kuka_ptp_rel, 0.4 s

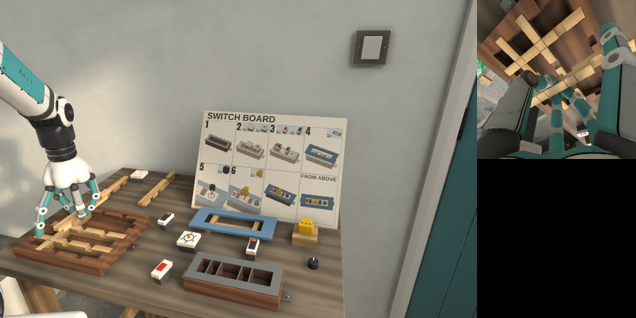R joints -5 6 123 0 51 115, 472 38 85, 1 -1 -100, -33 -94 0, 12, tips 0 -15 147, 90 -29 145, 8 11 145, -7 11 146, -89 -29 145. Torso joints 547. Base. Camera -176 -328 497, 91 -5 -40, -6 -100 -2

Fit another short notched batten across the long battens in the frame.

PTP_REL {A1 -2.10, A2 1.50, A3 3.04, A4 0.02, A5 -4.56, A6 2.06}
GRIP(0.4)
